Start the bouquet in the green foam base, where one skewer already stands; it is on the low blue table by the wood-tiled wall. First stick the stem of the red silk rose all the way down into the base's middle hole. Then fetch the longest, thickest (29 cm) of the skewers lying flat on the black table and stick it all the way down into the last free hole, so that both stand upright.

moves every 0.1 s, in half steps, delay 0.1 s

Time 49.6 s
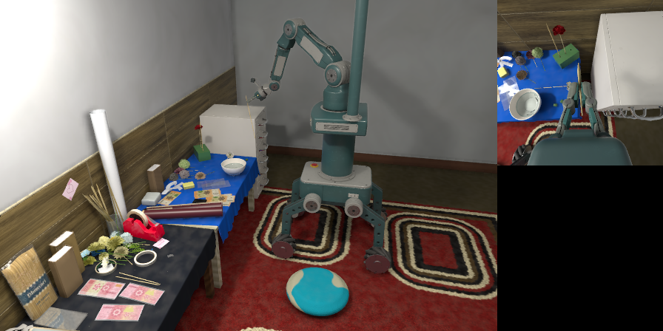C527 R494670811420556522527500596003

B551500501
B545500500
B539500500
B533500500
B526500501
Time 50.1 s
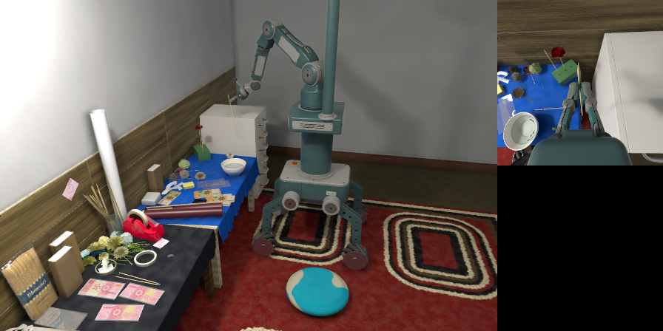C527 R467670818420556522527500596003

B519500501
B511500500
hold
hold
hold
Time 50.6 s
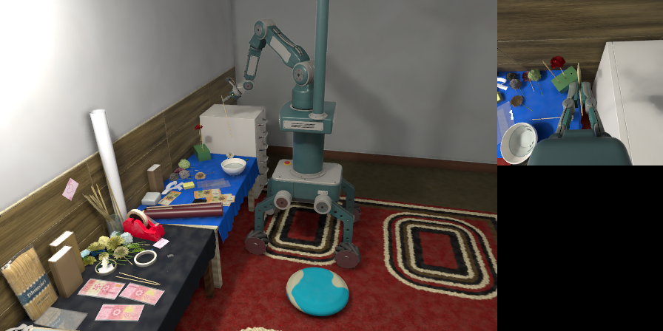C527 R458670821420556522527500596003

hold
R498502499
R481506499501498503500
R459510501502498505500
R433518502503498510500
